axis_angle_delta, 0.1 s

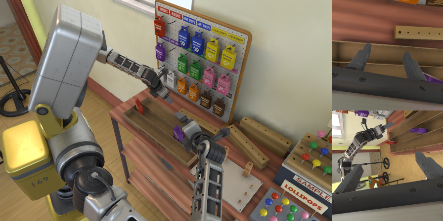R 405 -125 356, 23 85 -47, 26 -52 -81, 110. L 547 251 146, 47 6 -88, 12 -99 0, 66. Base. Camera 57 -579 1002, 36 61 -70, 85 -52 -1

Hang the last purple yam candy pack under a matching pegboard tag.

right position: 0.0 0.0 0.0
left position: -1.8 -6.9 0.5; rotation: -0.04 -0.19 -0.98 3.6
